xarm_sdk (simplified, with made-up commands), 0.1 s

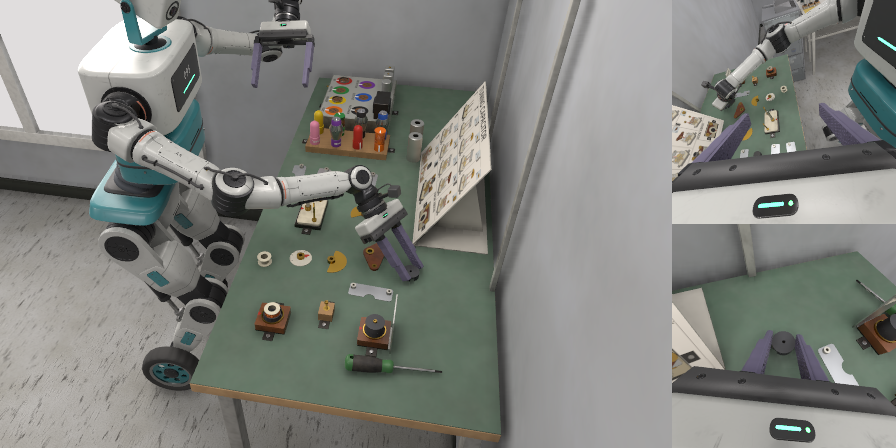R 740 -318 19, 56 -43 -71, -60 -80 0, 42. L 373 62 305, -1 -81 -59, -99 9 -11, 128. Base. Camera 631 -1267 1014, -6 74 -67, 100 9 1
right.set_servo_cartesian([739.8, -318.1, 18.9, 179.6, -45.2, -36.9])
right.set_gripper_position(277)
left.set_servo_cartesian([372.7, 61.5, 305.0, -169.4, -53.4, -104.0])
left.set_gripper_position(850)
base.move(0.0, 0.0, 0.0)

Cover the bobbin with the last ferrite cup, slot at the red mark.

right.set_servo_cartesian([737.9, -319.3, 32.9, 179.6, -45.2, -36.3])
right.set_gripper_position(241)
base.move(0.1, 0.0, 0.0)
